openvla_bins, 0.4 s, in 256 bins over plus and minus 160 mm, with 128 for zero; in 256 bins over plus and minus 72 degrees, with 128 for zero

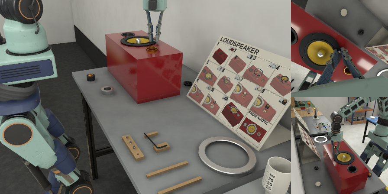R 40 -276 1204, -1 89 46, 96 14 -25, 16. Base. Camera 549, 0 -88 -47

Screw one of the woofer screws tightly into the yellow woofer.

128 129 128 128 80 103 29 128 128 128
